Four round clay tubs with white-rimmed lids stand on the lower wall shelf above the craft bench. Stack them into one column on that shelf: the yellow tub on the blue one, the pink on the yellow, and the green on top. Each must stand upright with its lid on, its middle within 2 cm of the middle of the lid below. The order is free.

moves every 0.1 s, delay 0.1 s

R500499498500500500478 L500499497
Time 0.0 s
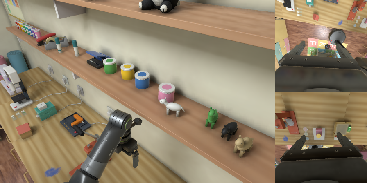C536 R481675367500600500577500436110e444645309 L289572448500600500577500436110e260530381

R499498499501501499500
R497496502503502498500
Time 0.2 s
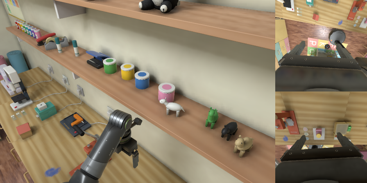C536 R481674367501600500576500435110e443645309 L289572448500600500577500436110e260530381

R495492505506503496500
R492486509510504494500
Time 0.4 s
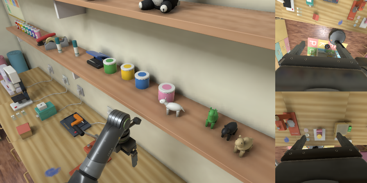C536 R480673369503600504575500434093e442646308 L289572448500600500577500436110e260530381

R489480511513504493500
R488475512514504493500
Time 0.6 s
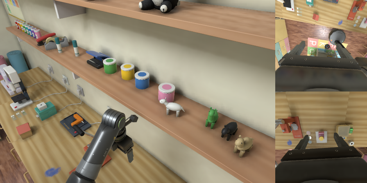C536 R477669371509599514573503432088e440649308 L289572448500600500577500436110e260530381

R487472512515503492500
R487469511515502492500
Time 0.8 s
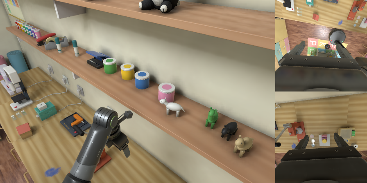C536 R475663374516596524571506430088e437651308 L289572448500600500577500436110e260530381

R487466510515501492500
R487464509515500491500
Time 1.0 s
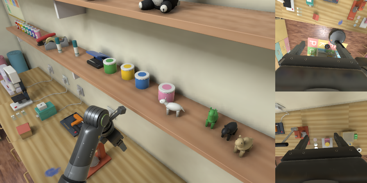C536 R472655377522591535571509430088e435653308 L289572448500600500577500436110e260530381

R488462508515499491500
R489460508515498490500
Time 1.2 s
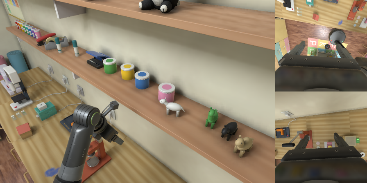C536 R469647379528585545572512432088e432654309 L289572448500600500577500436110e260530381

R490459509514498490500
R490457510513498490500
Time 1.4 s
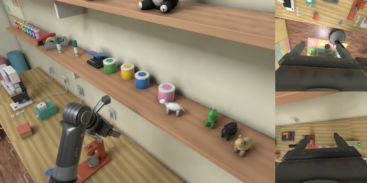C536 R467638381534577554574513434088e430653311 L289572448500600500577500436110e260530381

R493456512512497489500
R495456516511497488500
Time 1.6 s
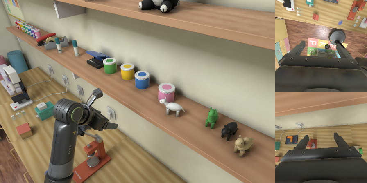C536 R465626385540567563577512438088e428652314 L289572448500600500577500436110e260530381

R498458522510498488500
R500459529508499488500
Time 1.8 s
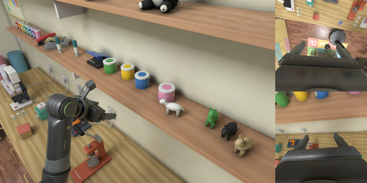C536 R464619389544560567579510439088e426649318 L289572448500600500577500436110e260530381

R503465536506499490500
R505473542504500492500
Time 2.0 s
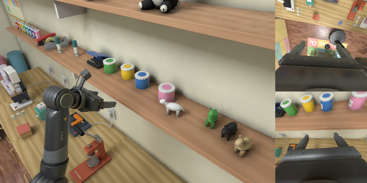C536 R465611398548554570580507440088e425644324 L289572448500600500577500436110e260530381

R507483545501501494500
R508492546500502496500
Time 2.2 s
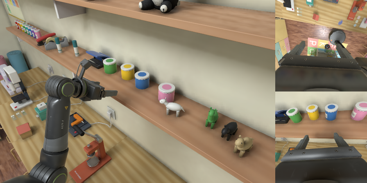C536 R467607408551551570580503440088e424638329 L289572448500600500577500436110e260530381

R507501543499502498500
R506507538499502499500
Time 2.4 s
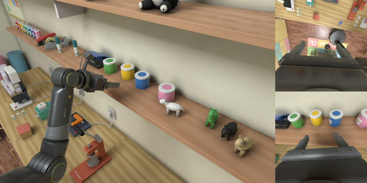C536 R468607418553550568579501438088e424633333 L289572448500600500577500436110e260530381

R505509529499502500500
R504509518
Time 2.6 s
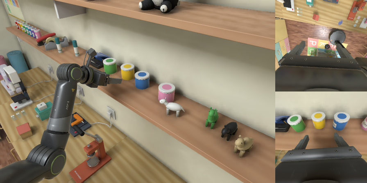C536 R469609426554551567578500437088e424629335 L289572448500600500577500436110e260530381

R502506508500501501500
hold
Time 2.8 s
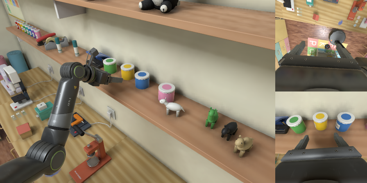C536 R470611428554551567577500437088e423627336 L289572448500600500577500436110e260530381

R500500498500500500500
hold
hold
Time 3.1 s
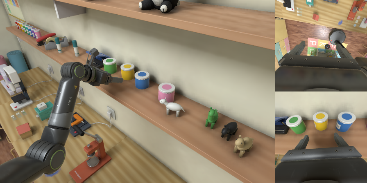C536 R470611428554551566577500437088e423627336 L289572448500600500577500436110e260530381

hold
R500499497
R500499496
hold
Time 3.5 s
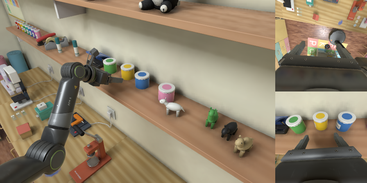C536 R470611428554551566577500437088e423627336 L289572448500600500577500436110e260530381

hold
R501499498
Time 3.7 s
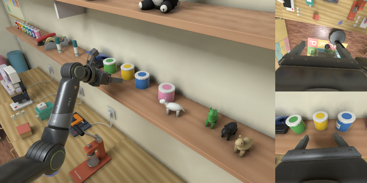C536 R470611428554551566577500437088e423627336 L289572448500600500577500436110e260530381

R505499503
R510501510501499499500
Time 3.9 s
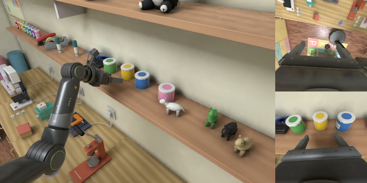C536 R471611429554551566577500437088e424627336 L289572448500600500577500436110e260530381

R518503520501498499500
R524504527502498499500
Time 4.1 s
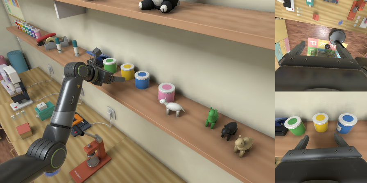C536 R474612434554551567578500438088e426623337 L289572448500600500577500436110e260530381

R525504528502498499500
R522504525
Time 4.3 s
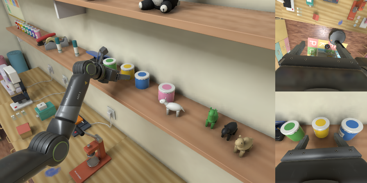C536 R480613440553549569579500439088e429615338 L289572448500600500577500436110e260530381

R516501517501499499500
R509500509501499499472
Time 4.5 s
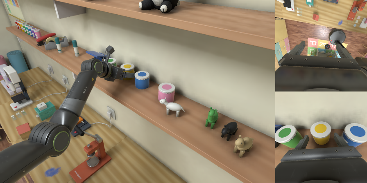C536 R484614445553549569579500439088e430607340 L289572448500600500577500436110e260530381

R506500505
R505499503
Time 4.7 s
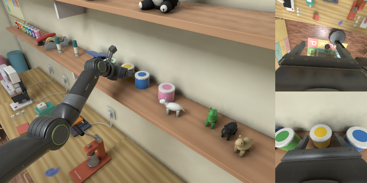C536 R486614447553548570580500440088e431602341 L289572448500600500577500436110e260530381

hold
hold
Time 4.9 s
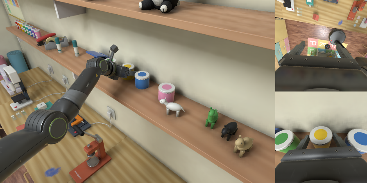C536 R487614448553548570580500440068e430599342 L289572448500600500577500436110e260530381

hold
hold
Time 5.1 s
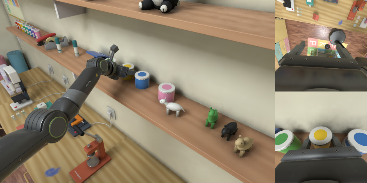C536 R487614448553548570580500440063e430599342 L289572448500600500577500436110e260530381

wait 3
R499495494500501501500
R498488492
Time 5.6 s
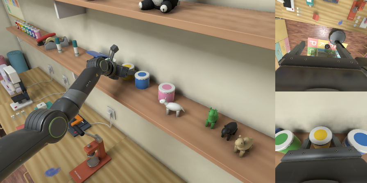C536 R487614448553549569579500439063e430599342 L289572448500600500577500436110e260530381

R499478490501501500500
R500471488501502500500
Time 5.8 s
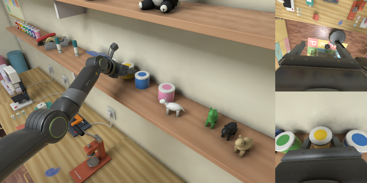C536 R486610447553549569579500439063e431600341 L289572448500600500577500436110e260530381

R504464484500504500500
R510461479500505500500
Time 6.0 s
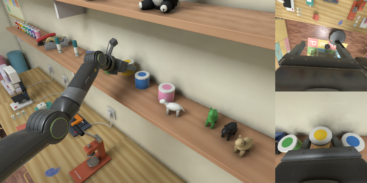C536 R488600444556549567577500436063e432598341 L289572448500600500577500436110e260530381

R519470473500504500500
R526482469500504500500
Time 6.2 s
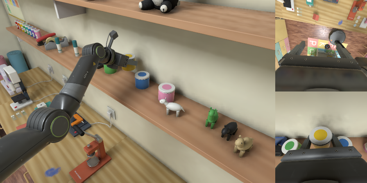C536 R491595440557549566575500434063e435597340 L288572448500600500577500436110e260530381

R529494469500504499500
R526501472500504499500
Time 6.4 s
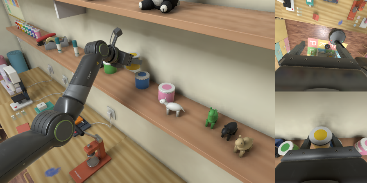C536 R499594432560549563573500431063e439600337 L289572448500600500577500436110e260530381

R518503479501503500500
R510502486
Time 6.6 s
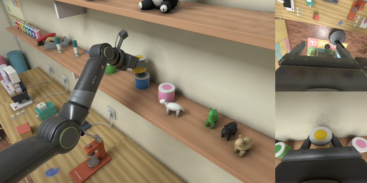C536 R502595429561549563571500430063e441603335 L289572448500600500577500436110e260530381

R504500491
hold
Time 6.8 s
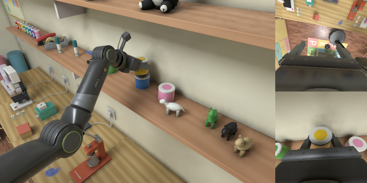C536 R503595427561548563571501430063e442604334 L289572448500600500577500436110e260530381

hold
hold
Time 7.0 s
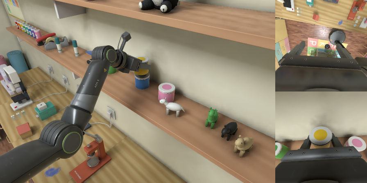C536 R503595427561548563571500430063e442604334 L288572448500600500577500436110e260530381

hold
R500499497
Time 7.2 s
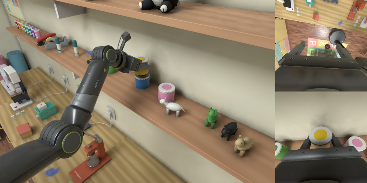C536 R503595427561548563571500430063e442604334 L289572448500600500577500436110e260530381

hold
hold
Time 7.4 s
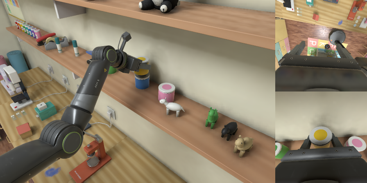C536 R503595427561548563571500430063e442604334 L289572448500600500577500436110e260530381

R499498497
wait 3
R501503498
R502507499
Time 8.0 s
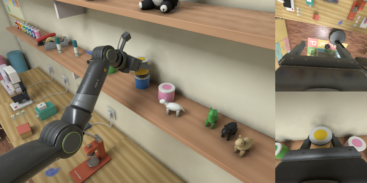C536 R503595427561548563571500430063e442604334 L289572448500600500577500436110e260530381

R502508499
R501507499
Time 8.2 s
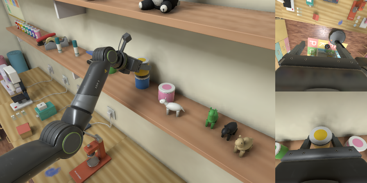C536 R504597428561548563571500430063e442605334 L289572448500600500577500436110e260530381

R500504498
R499502497500500500530
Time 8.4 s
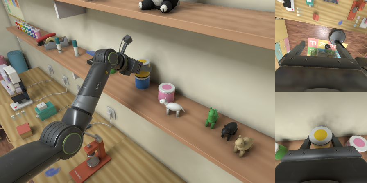C536 R504599428561549562571500430063e442606334 L289572448500600500577500436110e260530381

hold
hold
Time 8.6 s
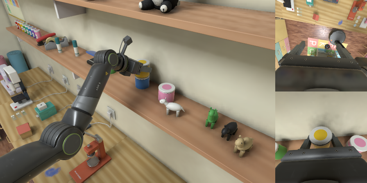C536 R504599428561548562571500430063e442606334 L289572448500600500577500436110e260530381

hold
hold
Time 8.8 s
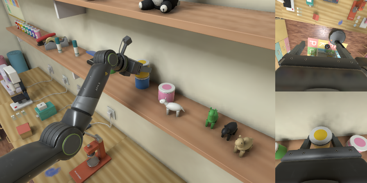C536 R504599428561548562571500430073e442606334 L289572448500600500577500436110e260530381

hold
hold
